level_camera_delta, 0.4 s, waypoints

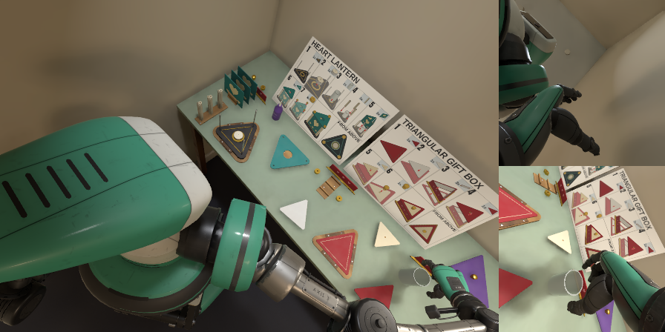R 660 841 -15, 20 98 -2, 8 0 100, 51, tips 15 2 124, 15 91 125, 6 44 74, -10 40 66, -21 39 59. L -417 705 348, -51 -54 67, -60 78 17, 96, tips 15 12 123, 21 -106 124, 4 -106 125, -13 -107 122, -28 -104 102. Base. Camera 945, 9 92 39, 99 -10 0

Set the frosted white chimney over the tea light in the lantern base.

R501533503t500500500i500500500m500500500r500500500l500500500 L500500500t500500500m500500500 B500500500
